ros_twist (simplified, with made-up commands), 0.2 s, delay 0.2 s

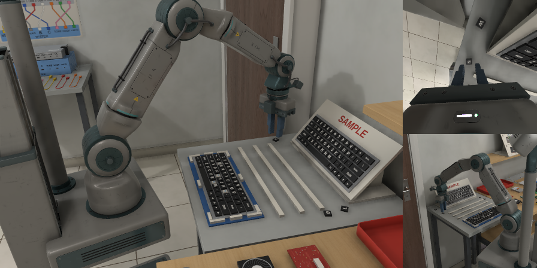R 597 -6 36, -1 0 -100, 19 -98 0, 25. Base. Camera -25 -799 518, 37 82 -44, 90 -43 -5

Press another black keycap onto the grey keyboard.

twist: {linear: {x: 0.001, y: 0.002, z: 0.000}, angular: {x: 0.00, y: 0.00, z: 0.00}}
gripper: {position: 0.025}
cmd_vel: {linear: {x: 0.000, y: 0.000}, angular: {z: 0.00}}
